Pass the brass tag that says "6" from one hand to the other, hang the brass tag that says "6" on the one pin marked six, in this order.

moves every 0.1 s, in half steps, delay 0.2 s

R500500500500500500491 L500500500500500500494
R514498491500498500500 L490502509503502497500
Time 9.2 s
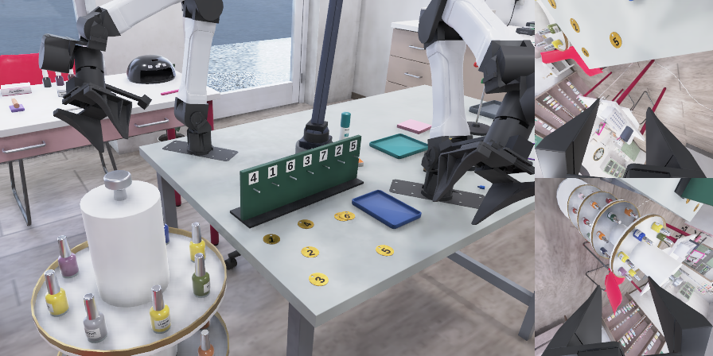C527 R420590463517570431581450470075 L577592402454572448587549490075

R537494477499494498484 L476508523510504491489
R564488458501488496500 L460516538518506484500
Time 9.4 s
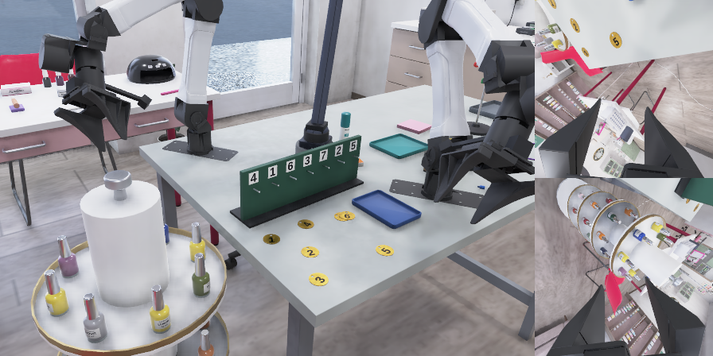C527 R421590463517570431581450470066 L577592403454572448587548490069

R587484444500482494483 L449522555526508477490
R599482436500480494500 L442524566529508472500
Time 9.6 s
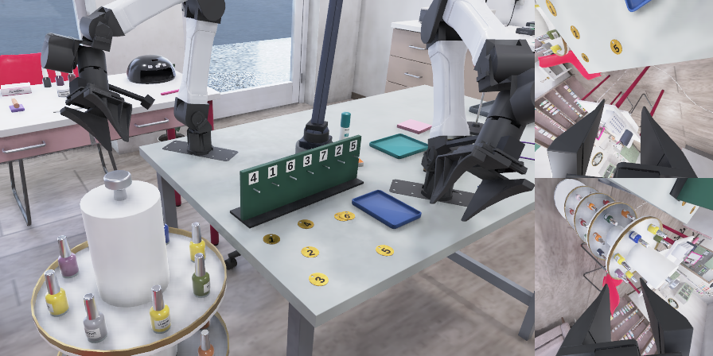C527 R424589460520570431581449472050 L574593405456576452589546491060

R601482435500480494487 L441526570528508470491
R602480433500480494500 L437524571528510470500
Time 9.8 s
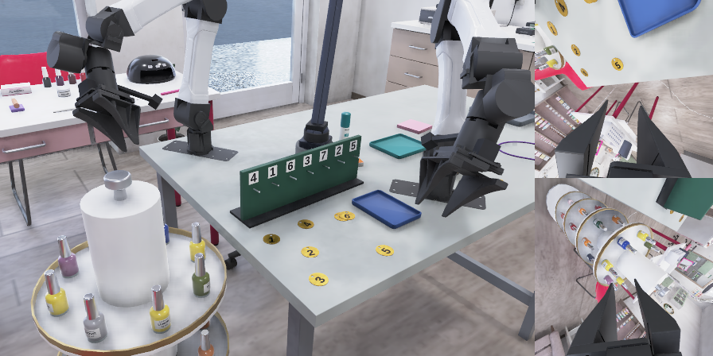C527 R434588454526569432582447478033 L568596411461584461592539492050

R603476430500480494500 L429522574529510472500
R603476428501482496500 L426518575527510472500
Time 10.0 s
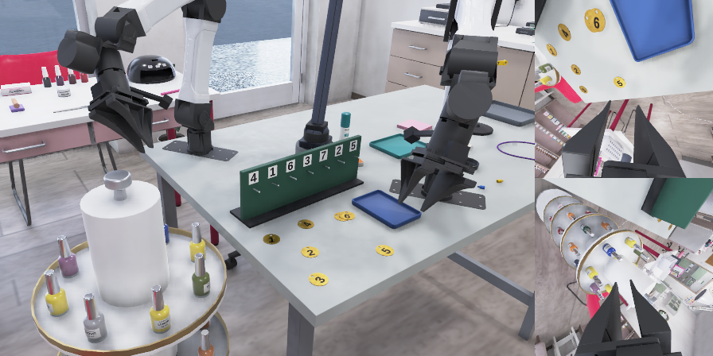C527 R447585446534568435582445485020 L561599420471592473596528493041

R602478431499482496500 L428520576524510471500
R595480437498484494500 L440522566522508472500
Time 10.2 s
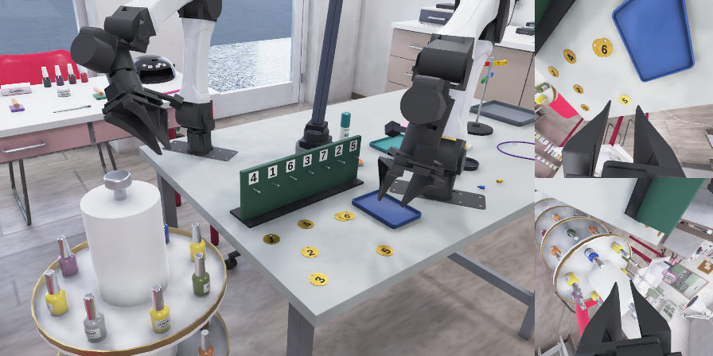C527 R454583441538567437582443489020 L555601425477595480597522492041

R588482446498486494500 L458526552518508473500
R572486455499488496500 L476526535516506478500
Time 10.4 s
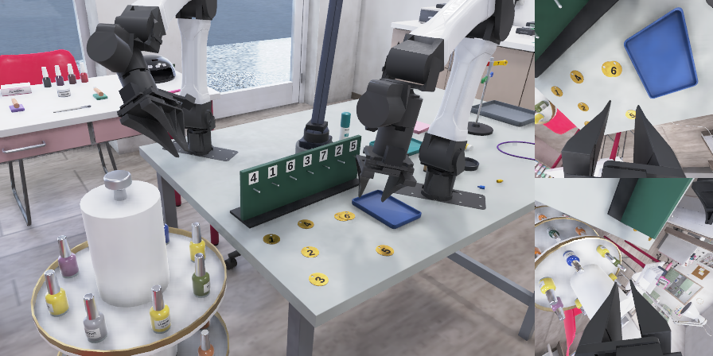C527 R466581433544566439581441495020 L546603434488599491599511490041

R552488466499492498500 L489524518511504484500
R533492479499494498500 L494516508507502489500
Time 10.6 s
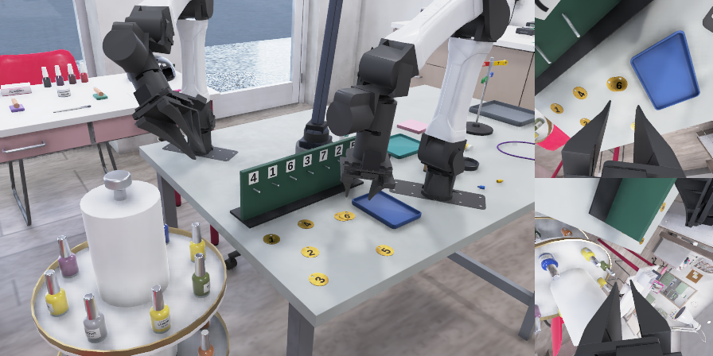C527 R474579428548565441580440499020 L543606437495600497599504488041

hold
L498502501
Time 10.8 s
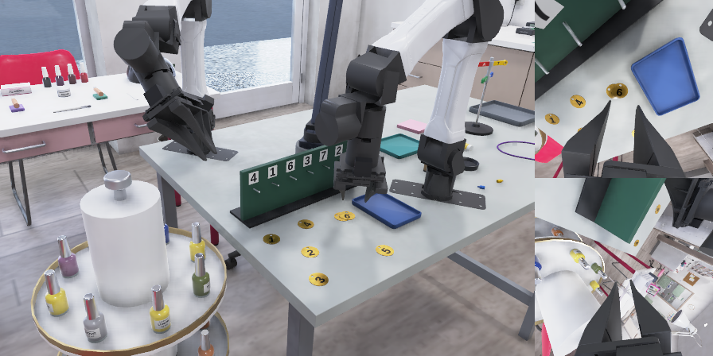C527 R478579426549565442580440501020 L543608438499600499599501488041

hold
hold
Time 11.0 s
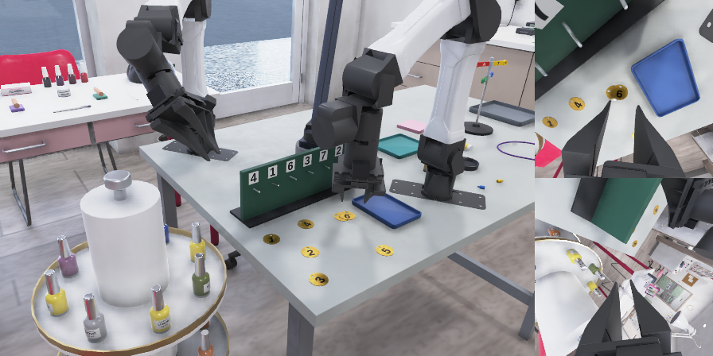C527 R478579426550565442580440501020 L543608438500600500599500487041

L494512502502498499500
L487530506502494499500
L488540508
L494536506
